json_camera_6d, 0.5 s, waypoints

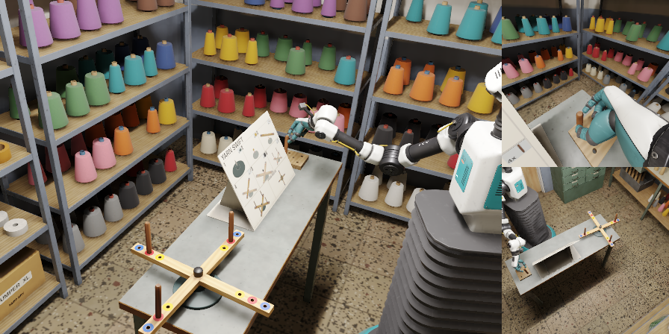R 164 -122 1976, -58 72 38, -9 -52 85, 16, tips 15 25 124, 15 68 125, 6 44 74, -10 40 66, -21 39 59. Base. Camera 1044, 6 -85 -52
{"arm": {"position": [0.164, -0.122, 1.976], "rotation": [-0.806, -0.461, -0.371, -0.090, -0.524, 0.847], "gripper": 0.016, "thumb": [0.015, 0.025, 0.124], "index": [0.015, 0.068, 0.125], "middle": [0.006, 0.044, 0.074], "ring": [-0.010, 0.040, 0.066], "little": [-0.021, 0.039, 0.059]}, "base": [0.000, 0.000, 0.000]}

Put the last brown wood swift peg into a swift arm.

{"arm": {"position": [0.158, -0.120, 1.976], "rotation": [-0.805, -0.462, -0.371, -0.089, -0.525, 0.846], "gripper": 0.008, "thumb": [0.015, 0.027, 0.124], "index": [0.016, 0.066, 0.125], "middle": [0.006, 0.044, 0.074], "ring": [-0.010, 0.040, 0.066], "little": [-0.021, 0.039, 0.060]}, "base": [0.000, 0.000, 0.000]}
